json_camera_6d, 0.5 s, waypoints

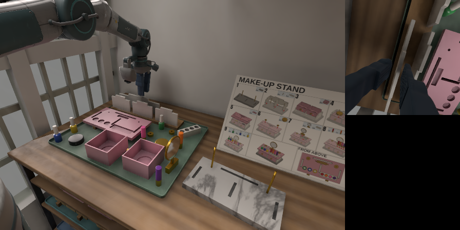R -149 -108 926, -4 87 50, -46 42 -78, 22. Base. Camera 483, 4 -87 -49
{"arm": {"position": [-0.149, -0.108, 0.926], "rotation": [0.886, 0.259, -0.386, -0.463, 0.424, -0.778], "gripper": 0.022}, "base": [0.000, 0.000, 0.000]}

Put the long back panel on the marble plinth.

{"arm": {"position": [-0.150, -0.068, 0.950], "rotation": [0.890, 0.254, -0.379, -0.455, 0.430, -0.780], "gripper": 0.022}, "base": [0.000, 0.000, 0.000]}
